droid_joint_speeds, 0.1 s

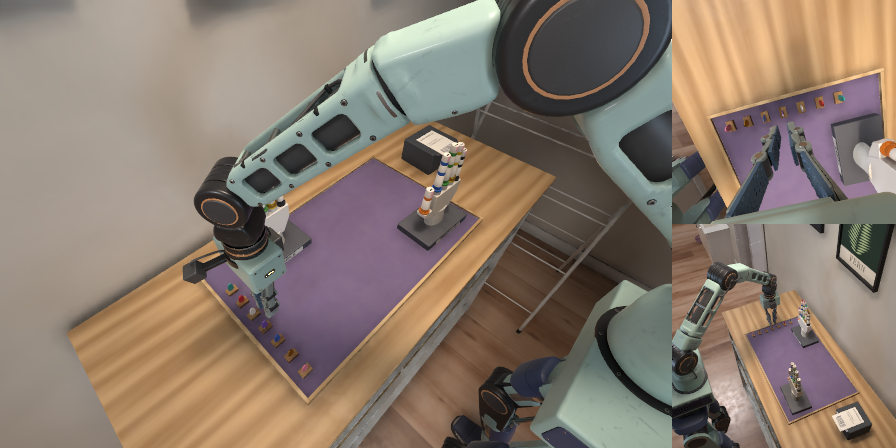R joints -26 47 7 84 -7 50 -55, 523 293 95, 0 -1 -100, 100 0 0, 15. Torso joints 442. Base. Camera 219 416 658, 47 -47 -75, -71 -71 0

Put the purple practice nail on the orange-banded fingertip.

[-0.04, 0.21, -0.01, -0.11, -0.02, -0.10, 0.04, 0.89, 0.000, 0.000, 0.000, 0.00]
